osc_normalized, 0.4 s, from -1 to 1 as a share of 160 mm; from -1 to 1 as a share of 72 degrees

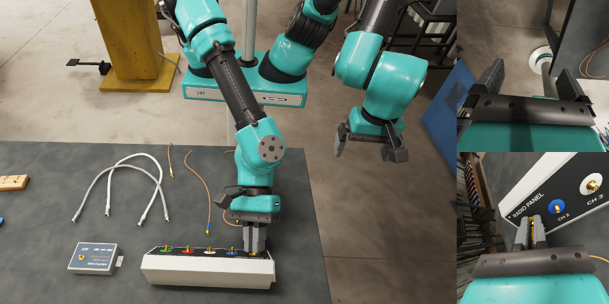R 788 92 65, 81 9 -58, -20 -89 -41, 7. L 566 314 149, 0 0 -100, 0 -100 0, 94. Camera 1048 82 633, -67 -10 -74, -14 99 -1

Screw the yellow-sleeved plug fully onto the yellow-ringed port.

[0.000, -0.001, 0.000, 0.360, 0.038, -0.255, 0.52, 0.000, -0.001, 0.000, 0.000, 0.000, 0.000, -1.00]
